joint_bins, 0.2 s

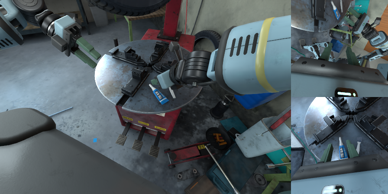R joints 152 -5 -135 88 -94 9 -133, 575 142 823, 36 59 -73, 86 -50 2, 44. L joints 123 82 -84 101 142 -77 16, 460 335 930, 1 -81 -59, 0 -59 81, 45. Torso joints 290. Camera 217 32 1183, 55 26 -79, 43 -90 0

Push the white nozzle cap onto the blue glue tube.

done
